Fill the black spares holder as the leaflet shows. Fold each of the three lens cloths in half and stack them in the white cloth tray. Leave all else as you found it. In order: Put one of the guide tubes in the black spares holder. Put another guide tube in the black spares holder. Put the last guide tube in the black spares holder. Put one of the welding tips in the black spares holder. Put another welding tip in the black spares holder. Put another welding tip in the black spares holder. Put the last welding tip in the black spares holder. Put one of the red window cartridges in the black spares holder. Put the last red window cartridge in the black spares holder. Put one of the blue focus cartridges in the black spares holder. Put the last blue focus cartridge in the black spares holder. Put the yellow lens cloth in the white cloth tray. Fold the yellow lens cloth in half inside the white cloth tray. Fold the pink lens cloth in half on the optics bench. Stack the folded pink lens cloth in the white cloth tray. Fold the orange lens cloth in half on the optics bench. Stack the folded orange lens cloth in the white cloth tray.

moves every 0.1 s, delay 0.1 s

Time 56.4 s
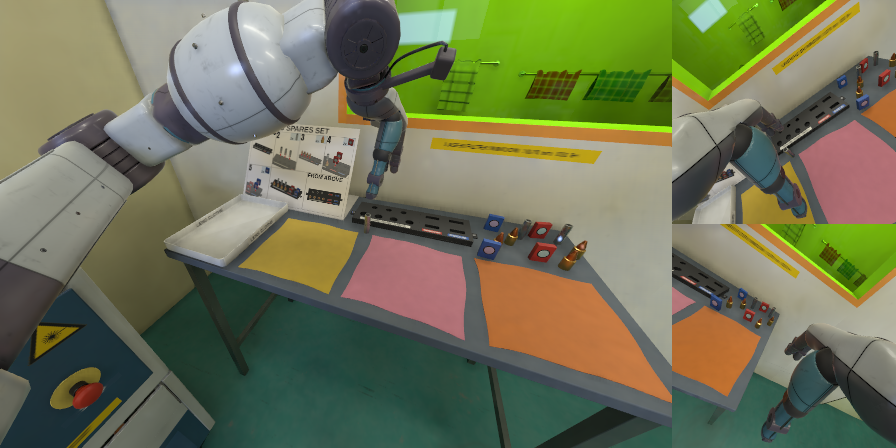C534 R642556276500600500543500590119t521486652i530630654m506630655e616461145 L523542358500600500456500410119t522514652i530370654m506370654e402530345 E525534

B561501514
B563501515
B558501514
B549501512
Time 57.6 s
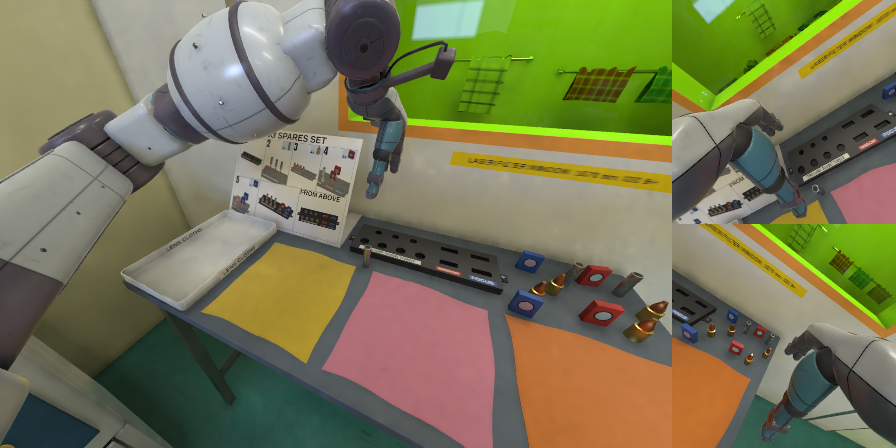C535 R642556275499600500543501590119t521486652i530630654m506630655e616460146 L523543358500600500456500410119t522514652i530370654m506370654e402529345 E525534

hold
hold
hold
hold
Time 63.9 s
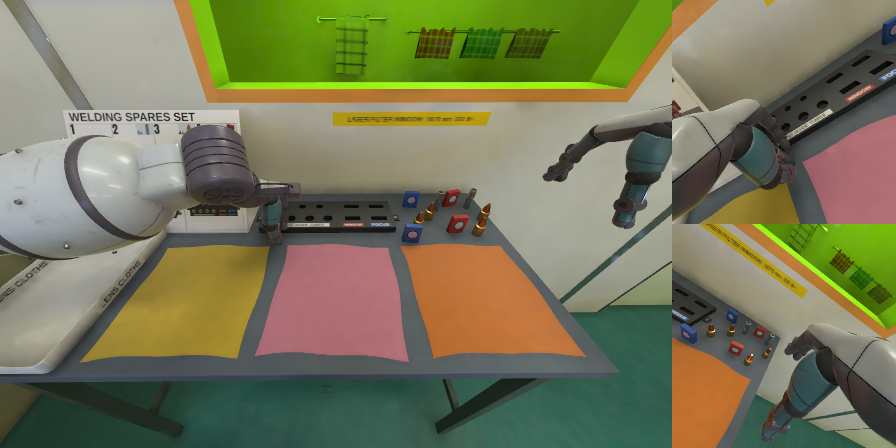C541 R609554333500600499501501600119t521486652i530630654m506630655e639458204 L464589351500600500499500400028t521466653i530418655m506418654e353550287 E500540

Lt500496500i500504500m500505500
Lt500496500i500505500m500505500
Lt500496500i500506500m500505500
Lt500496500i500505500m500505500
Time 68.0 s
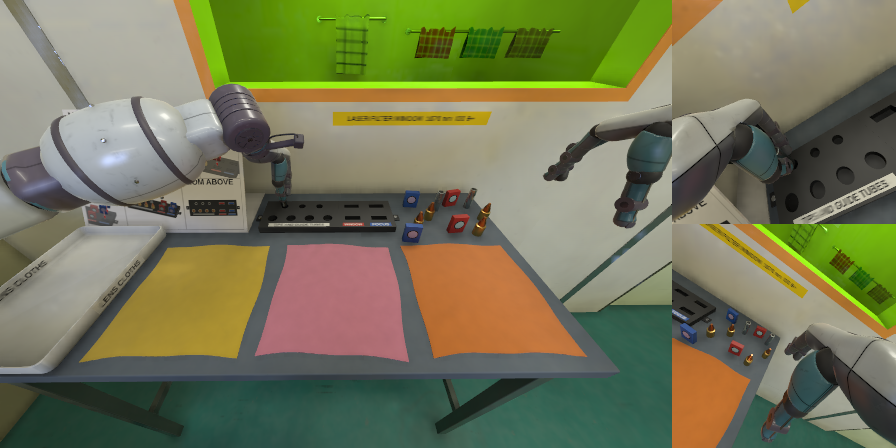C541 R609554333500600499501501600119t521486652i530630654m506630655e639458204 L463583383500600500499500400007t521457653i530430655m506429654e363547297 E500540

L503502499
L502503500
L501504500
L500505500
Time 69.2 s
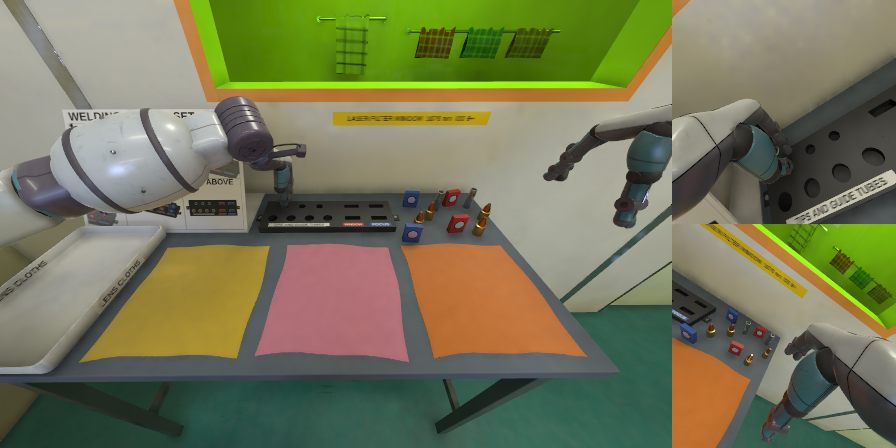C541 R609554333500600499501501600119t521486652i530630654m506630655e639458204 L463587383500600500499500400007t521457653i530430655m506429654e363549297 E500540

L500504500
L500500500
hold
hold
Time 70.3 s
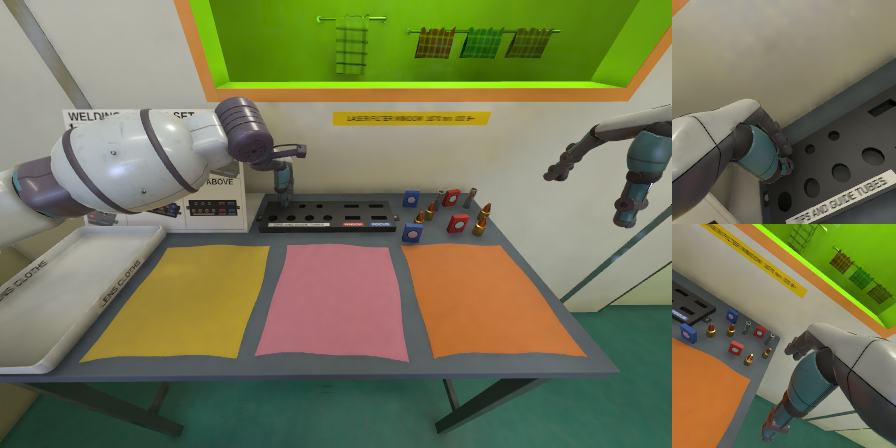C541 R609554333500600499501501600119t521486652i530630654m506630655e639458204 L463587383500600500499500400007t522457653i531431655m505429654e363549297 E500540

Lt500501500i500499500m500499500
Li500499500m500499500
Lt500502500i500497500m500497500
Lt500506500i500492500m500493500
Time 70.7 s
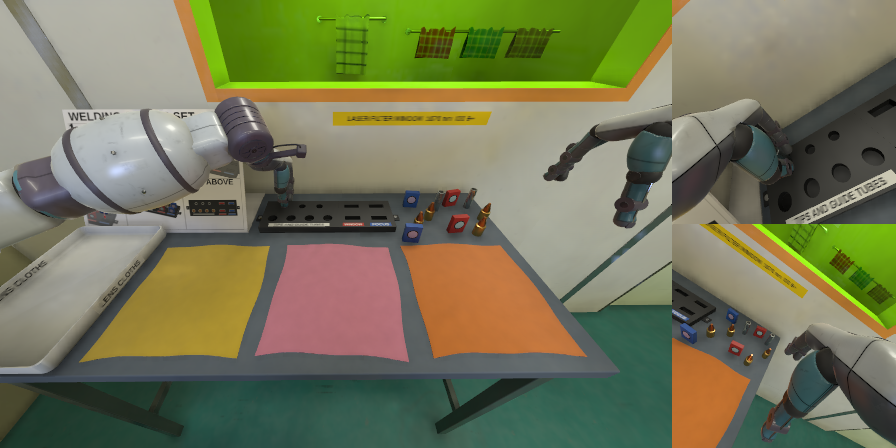C541 R609554333500600499501501600119t521486652i530630654m506630655e639458204 L463587383500600500499500400011t522459653i531429655m505427654e363549297 E500540

Lt500510500i499487500m500490500
Lm500491500
Lt500504500
hold
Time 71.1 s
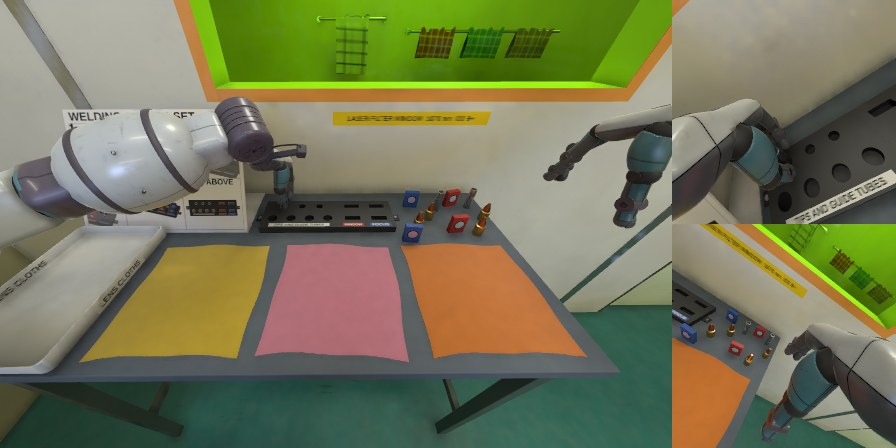C541 R609554333500600499501501600119t521486652i530630654m506630655e639458204 L463587383500600500499500400031t521468653i530416655m505417654e363549297 E500540

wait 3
L500496500t500502500i500498500m500497500
L500490500t500506500i500494500m500494500
L500481500t500508500i500492500m500492500
L500475499t500507500
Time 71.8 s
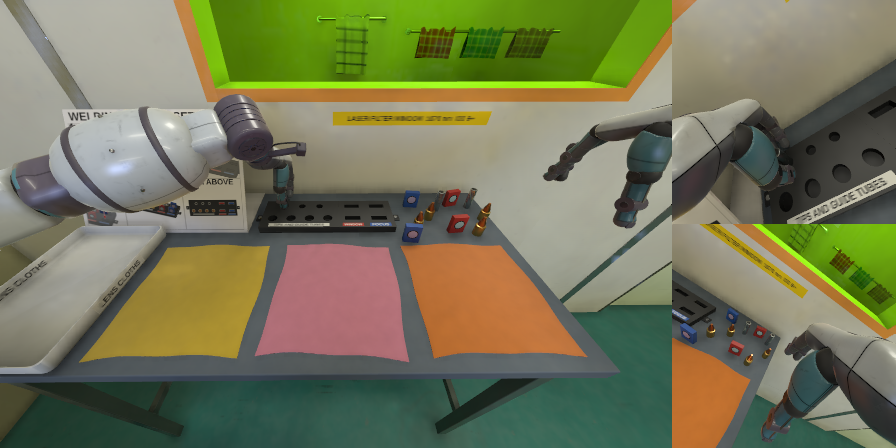C541 R609554333500600499501501600119t521486652i530630654m506630655e639458204 L463585383500600500499500400040t521472653i530412655m505411654e363548297 E500540

L499467496
L497463490e496482498
L492466478e489482491
L488474466e481487483
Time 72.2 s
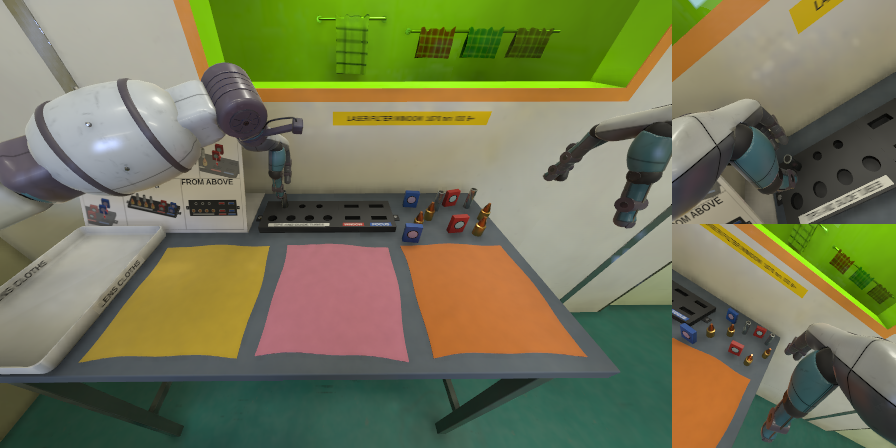C541 R609554333500600499501501600119t521486652i530630654m506630655e639458204 L463573381500600500499500400049t521477653i530407655m505407654e363544297 E500540

L485484458e476494477
L484489455e475494474
L483492454
L483492454499501500500
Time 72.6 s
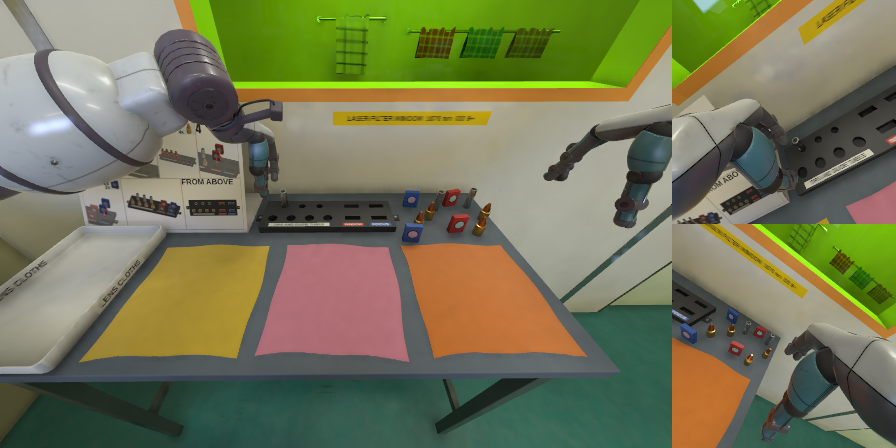C541 R609554333500600499501501600119t521486652i530630654m506630655e640458204 L457565366500600501499501400050t521477653i530407655m505407654e355540289 E500540

L482493455498505500500
L479492457498510500500
L472492462499513500500e469495451
L464493468499515500500e467494442
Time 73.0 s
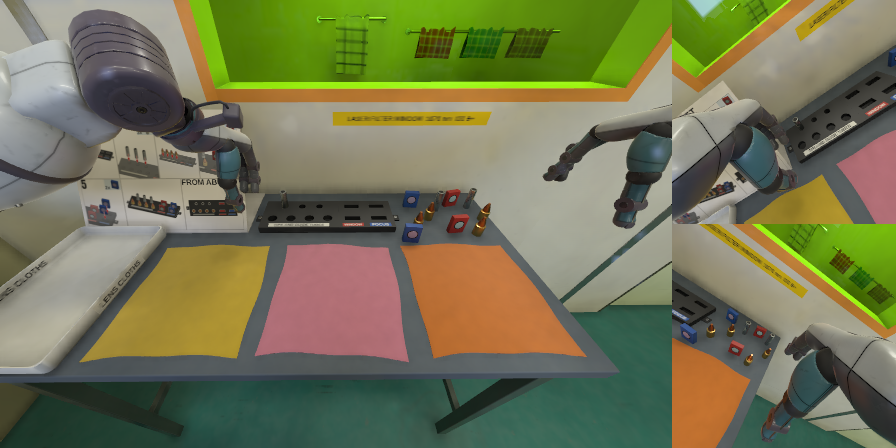C541 R609554333499600499501501600119t521486652i530630654m506630655e639458204 L450562348500600501493501400050t521477653i530407655m505407654e344539276 E500540

L458494476499516500500
L454494483499517499500
L452495486499517499500
L452495487499517500500
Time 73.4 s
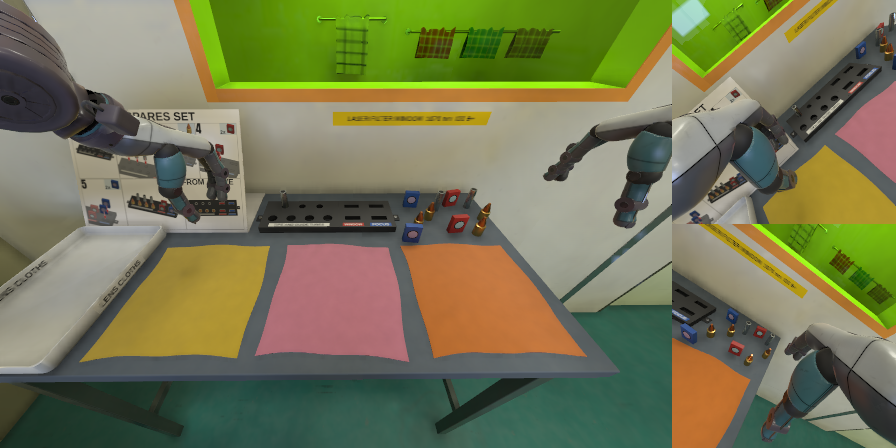C541 R609554333499600499501501600119t521486652i530630654m506630655e640458204 L434559338500600501471501404050t521477653i530407655m505407654e332537252 E500540

L452494486499516500500
L452494487499516500500
L452495486499516500500
L453495487499516500500
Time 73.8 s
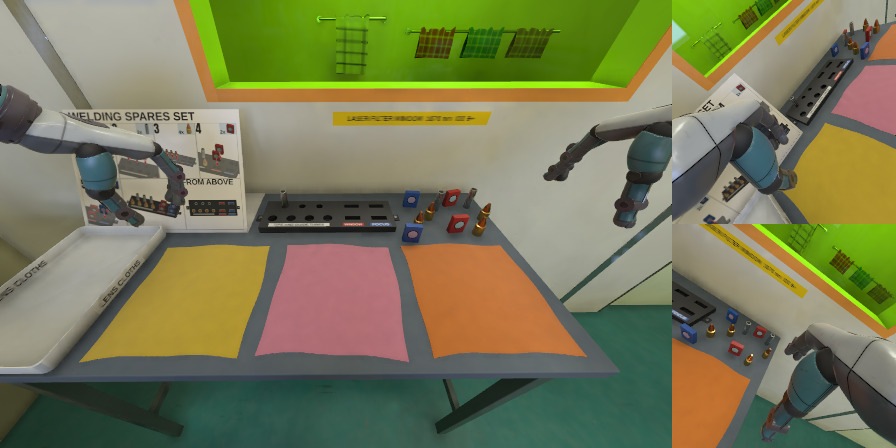C541 R609554333499600499501501600119t521486652i530630654m506630655e640458204 L415557333500600500450500414050t521477653i530407655m505407654e325536230 E500540

L454495487499516500500
L457495488499515500500
L463496490499512500500
L471497492499510500500
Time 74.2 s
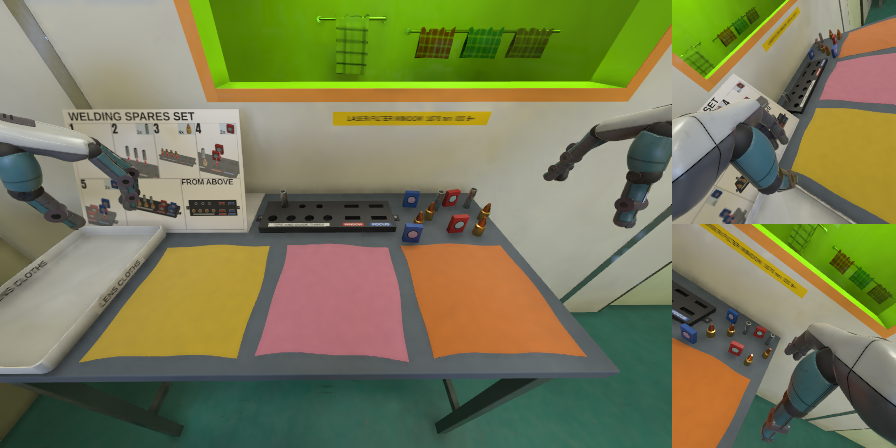C541 R609554333499600499501501600119t521486652i530630654m506630655e640458204 L397555327500600500432500427050t521477653i530407655m505407654e324533215 E500540

L479498494499507500500
L486499496499505500500
L493499499
L498500500
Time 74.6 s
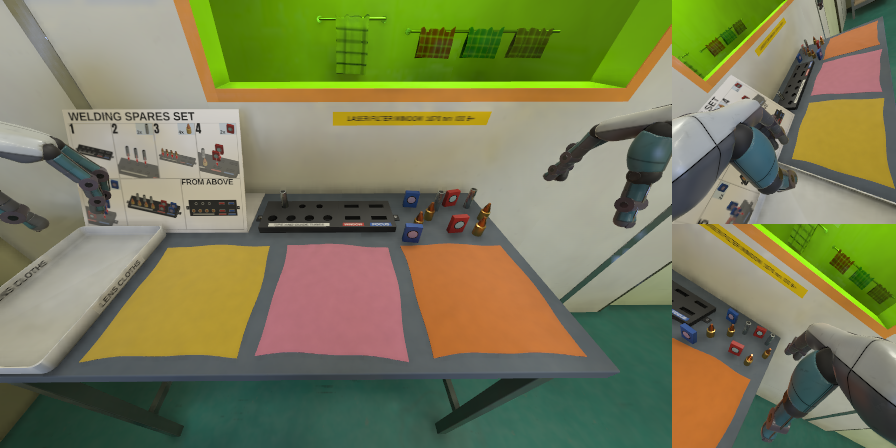C541 R609554333500600499501501600119t521486652i530630654m506630655e639458204 L387554325501600500424501435050t521477653i530407655m505407654e324532210 E500540

hold
hold
hold
R501500500
R503500499
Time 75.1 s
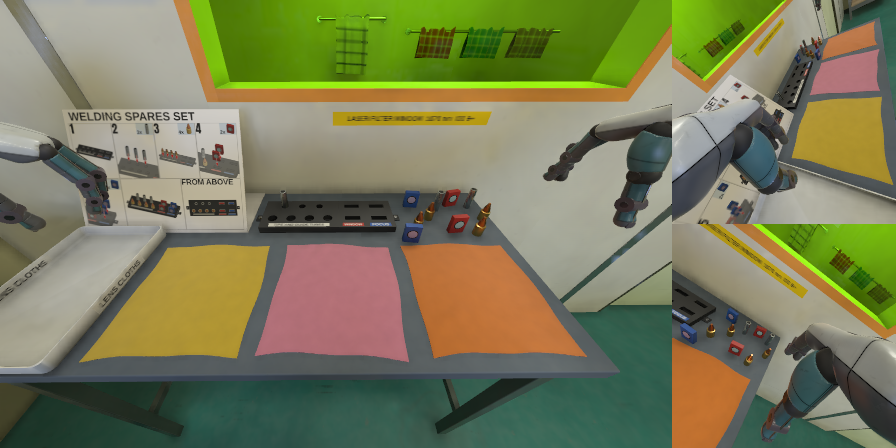C541 R609554333500600499501501600119t521486652i530630654m506630655e639458204 L387554325500600500423500436050t521477653i530407655m505407654e324532210 E500540

R506499499500501501500e506508495
R508499498501502501500e510512492
R510500497501502501500e512515491
R512500497501502501500e513516490
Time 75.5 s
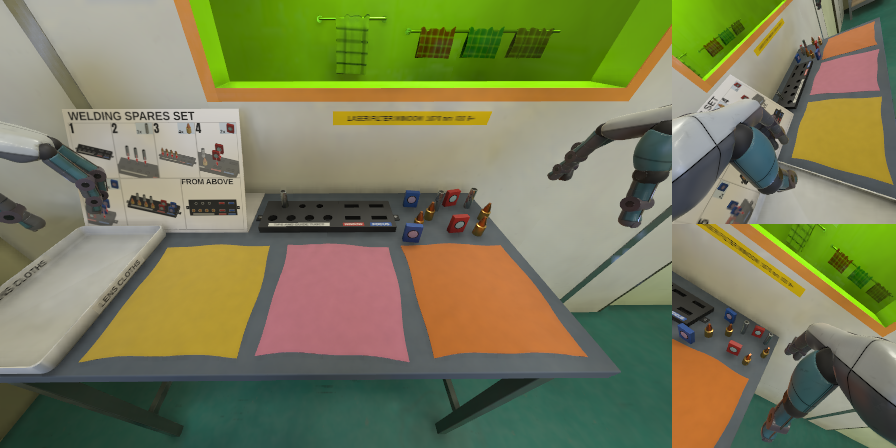C541 R611553333499600500503500600119t521486652i530630654m506630655e642460202 L387554325501600500424500436050t521477653i530407655m505407654e324532210 E500540

R513500497501502502500e515520490
R515501497501502502500e516524489
R515502497501502502500e517527489
R515504497500502502500e518530490
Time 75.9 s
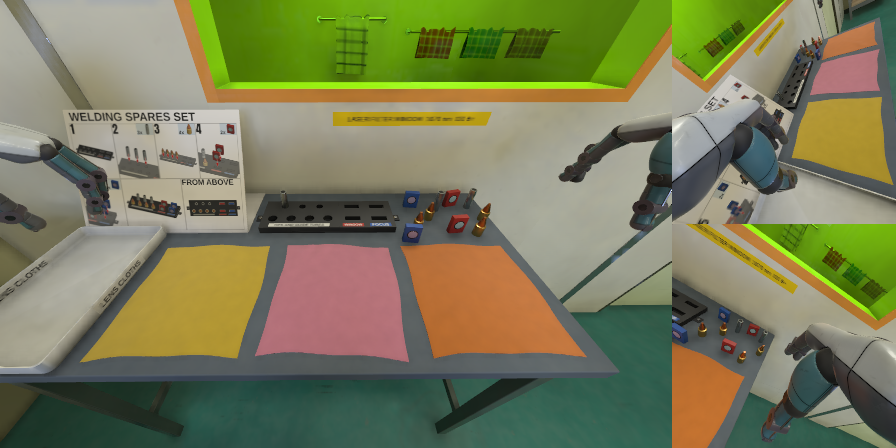C541 R615554332496600501505499600119t521486652i530630654m506630655e647469198 L387554325501600500424500436050t521477653i530407655m505407654e324532210 E500540

R514505498500502503500e520534491
R514507499500502503500e520537493
R512508500501502503500e520541495
R510509502500502503500e519542498
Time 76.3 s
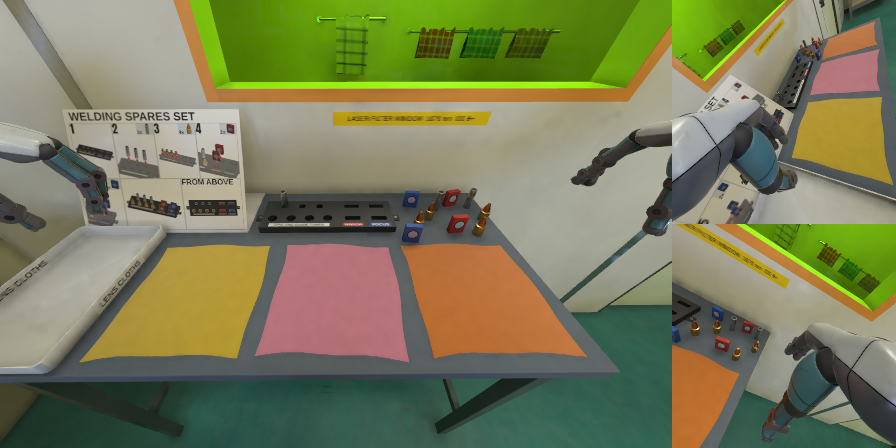C541 R621555331492600502508498600119t521486652i530630654m506630655e655482194 L387554325501600500424500436050t521477653i530407655m505407654e324532210 E500540

R507509504500501503500e518544502
R505511506500500503500e517546506
R501512507500499502500e516547509
R498512509500499502500e514548514
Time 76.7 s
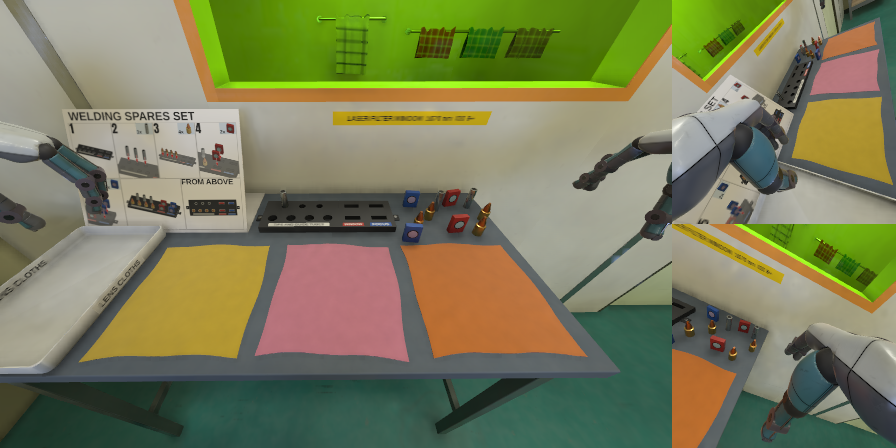C541 R624559332488599503510498600119t521486652i530630654m506630655e663500194 L387554325501600500424500436050t521477653i530407655m505407654e324532210 E500540

R494511512499499502500e512547520
R490510515499498502500e510547525
R486509517499497502500e508545527
R483508518500496501500e505542531
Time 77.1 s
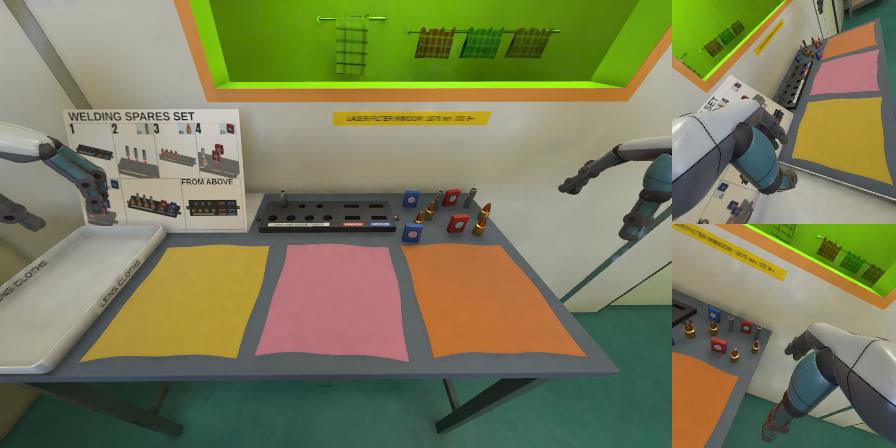C541 R622564336484599502508499600119t521486652i530630654m506630655e668519201 L387554325500600500424500436050t521477653i530407655m505407654e324532210 E500540

R480506519500496500500e503538535
R477503521499496499500
R474501522499495499500
R473499522500495499500e495526542
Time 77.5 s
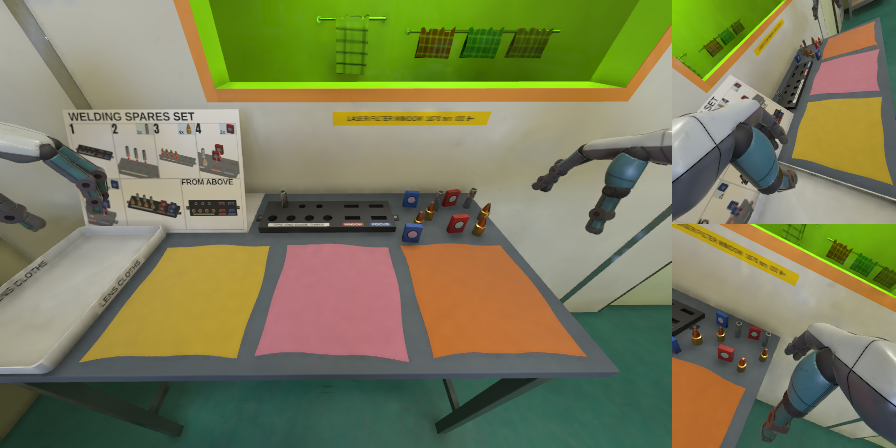C541 R613566345484599500502500600119t521486652i530630654m506630655e669538219 L387554325500600500424500436050t521477653i530407655m505407654e324532211 E500540

R472496521500495498500e494520539
R471492520500495497500e492515541
R469492519500495497500e490514542
R469491519500495496500e489511541
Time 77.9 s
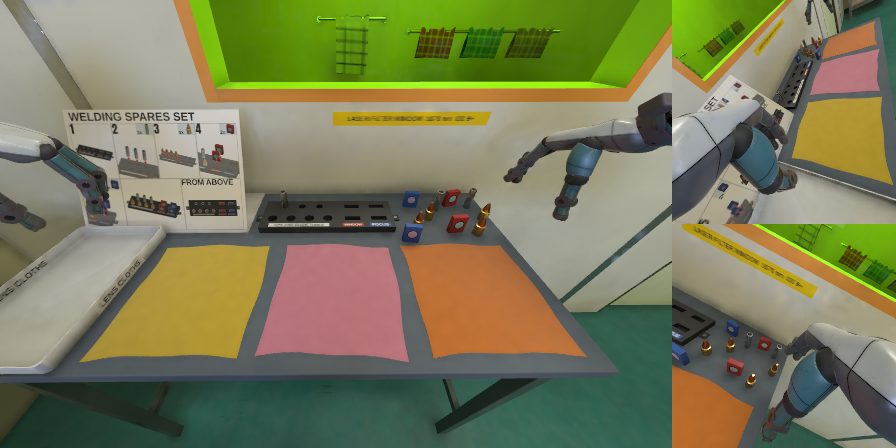C541 R603565353486599499495500600119t521486652i530630654m506630655e667544231 L387554325500600500424500436050t521477653i530407655m505407654e324532211 E500540

R471490517501495496500e488507538
R472488515501496496500e487504537
R474487513501497496500e487501534
R475488512501497496500e487499532
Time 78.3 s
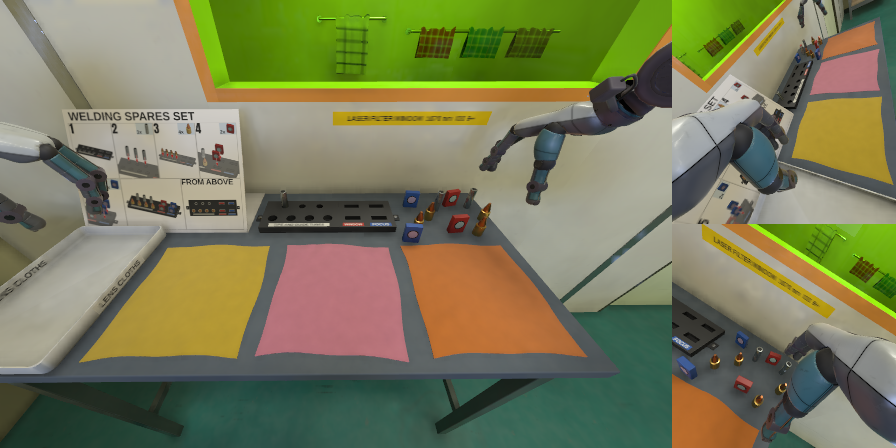C541 R591560360491600499489500599119t521486652i530630654m506630655e662547247 L387554325500600499424500436050t521477653i530407655m505407654e324532210 E500540

R477489511501497496500e488497528
R479490509501497497500e489497524
R483490507501497497500e491496519
R487491505501498497500e492496516
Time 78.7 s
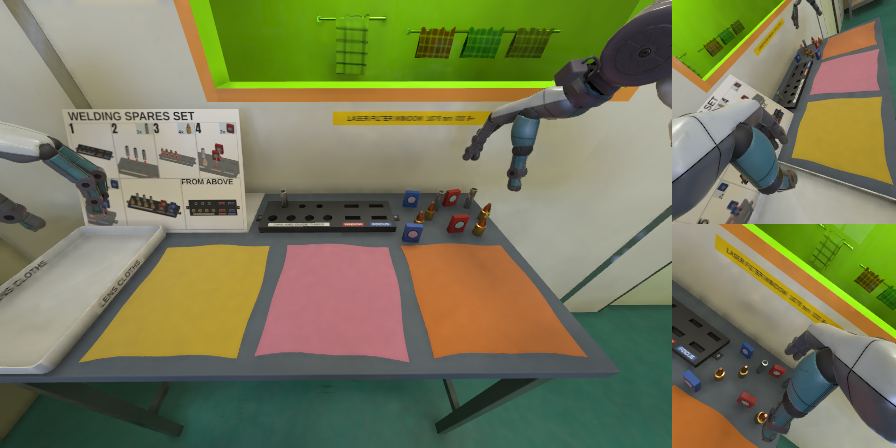C541 R582556364496600499485500599119t521486652i530630654m506630655e657546258 L387554325500600499424500436050t521477653i530407655m505407654e324532210 E500540

R489493504e493497513
R491495504500499499500e495498510
R494497502500499499500
hold
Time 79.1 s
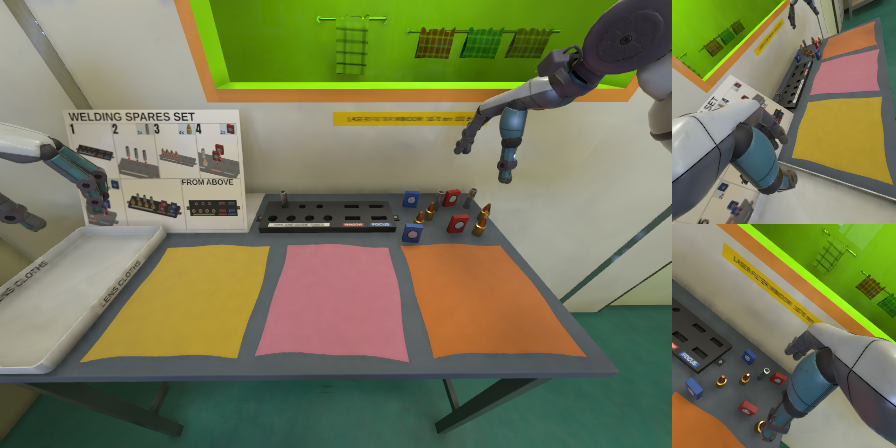C541 R578553366499600500482500598119t521486652i530630654m506630655e655545264 L387554325500600500424500436050t521477653i530407655m505407654e324532211 E500540

hold
hold
R500501501t500502501i500498501m500498500
R499502503t500505501i500495501m500494500
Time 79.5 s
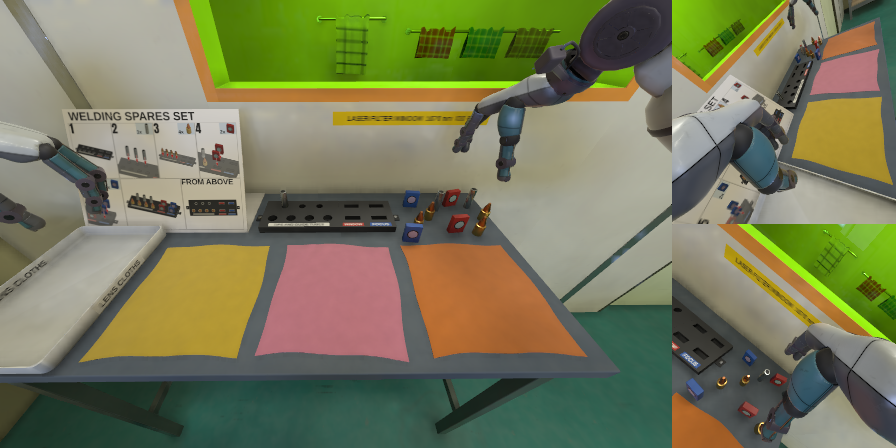C541 R577552367500600500482500598119t521486652i530630654m506630655e654545265 L387554325500600500424500436050t521477653i530407655m505407654e324532211 E500540

R499504505t500508501i500492501m500491500
R498506506t500510501i500491500m500490500
R498507508t500510500i500490500m500490500
R497508509t500511500i500490500m500489500
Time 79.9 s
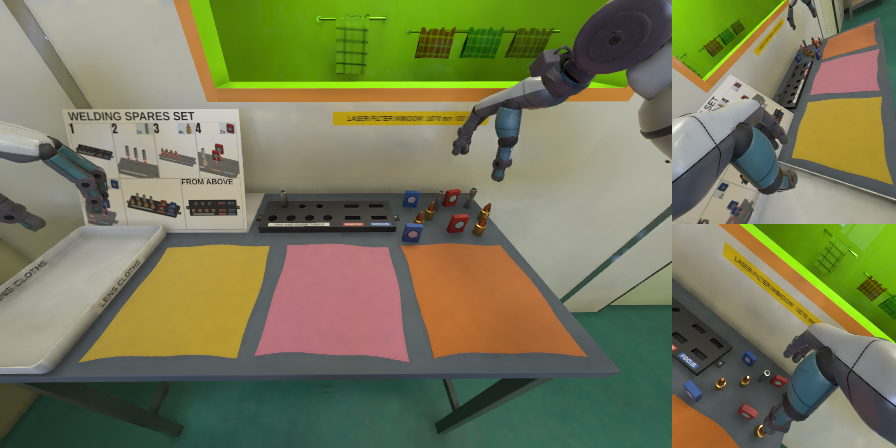C541 R577554368500600500482500598105t522495653i530620655m506621654e654546266 L387554325500600500424500436050t521477653i530407655m505407654e324532210 E500540

R497509511t500511500i500490500m500489500
R497510511t500511500i500490500m500489500
R497511511t500511500i500489500m500489500
R497511511t500510500i500489500m500489500
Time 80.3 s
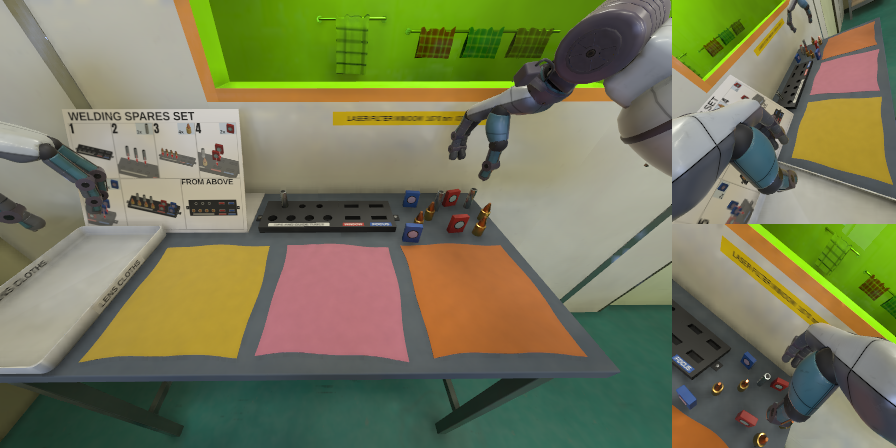C541 R575557372500600500482500598078t522509653i530607655m506608654e652547268 L387554325500600500424500436050t521477653i530407655m505407654e324532210 E500540

R496510512t500510500i500489500m500489500
R496510512t500509500i500489500m500489500
R497511511t500509500i500495500m500494500
R497511510t500508500i500495500m500495500
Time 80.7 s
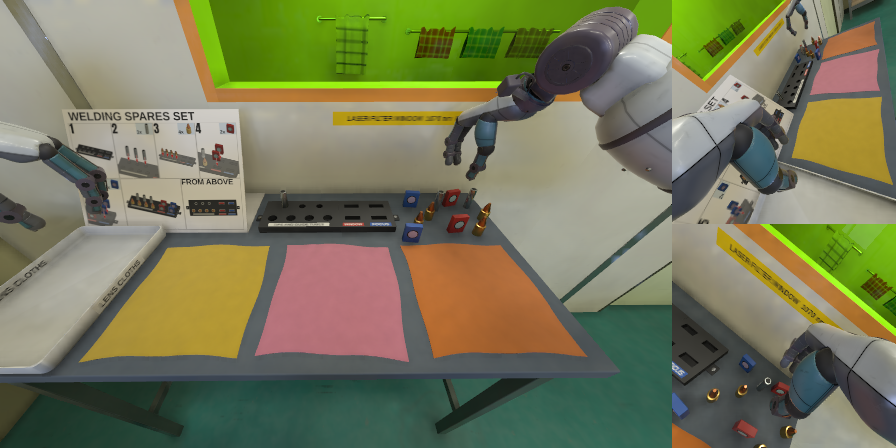C541 R574561377500600500482500598052t522521653i530593655m506594655e650549271 L387554325500600500424500436050t521477653i530407655m505407654e324532210 E500540

R497511510t500503500i500496500m500496500
R497512509t500503500
R498514508t500503499i500496499
R499514506t500501500i500499500
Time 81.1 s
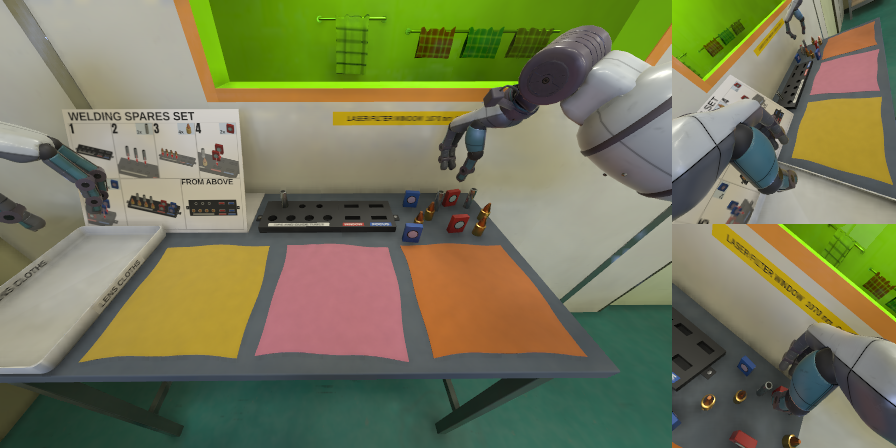C541 R573566381500600500482500598040t522527653i530588655m506588654e648551273 L387554325500600500424500436050t521477653i530407655m505407654e324532210 E500540

R499514505e500503499
R499514504i500501500e500502499
R499515502e501503498
R500516501
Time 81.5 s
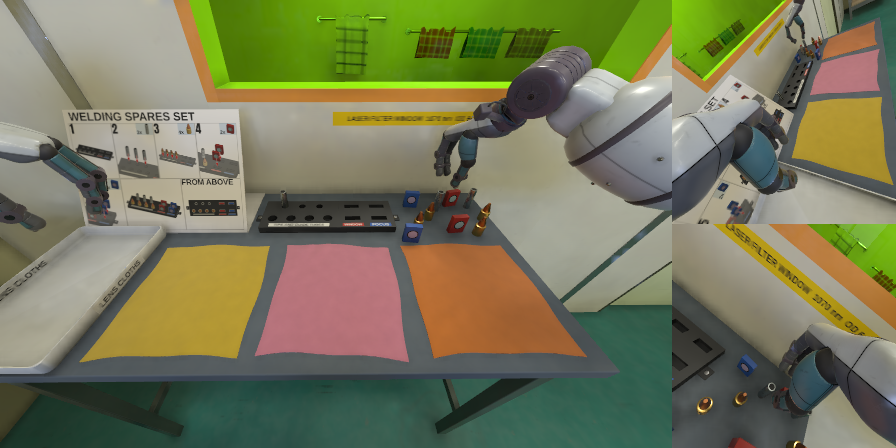C541 R572572383500600500482500598038t522528653i530587655m506587654e648553274 L387554325500600500424500436050t521477653i530407655m505407654e324532210 E500540

R500515500
R501514500
R500512500
R500509500
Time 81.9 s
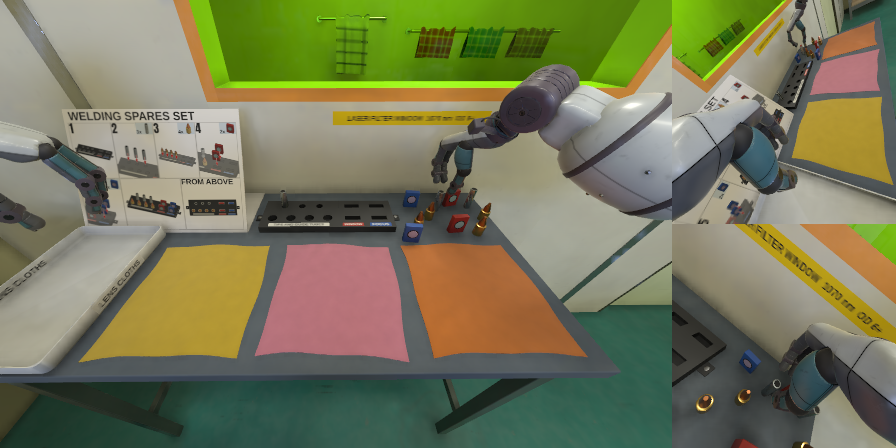C541 R572578383500600500482500598038t521528653i530587654m506587654e648555272 L387554325500600500424500436050t521477653i530407655m505407654e324532210 E500540

R499507500
R500505500
hold
hold
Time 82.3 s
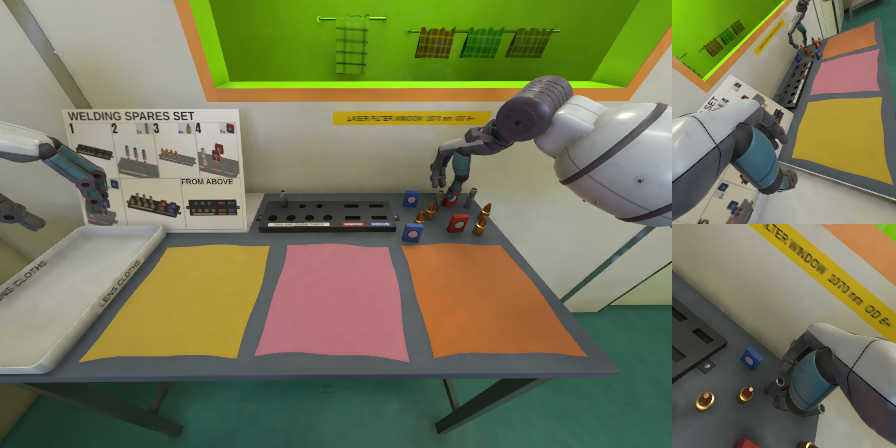C541 R572581383500600500482500598038t521528653i530587654m506587654e649556272 L387554325500600500424500436050t521477653i530407655m505407654e324532210 E500540

hold
R499502500t500504500i500498500m500497500
R498505500t500506500i500496500m500495500
R497509499t500505500
R497512499i500499500m500499500
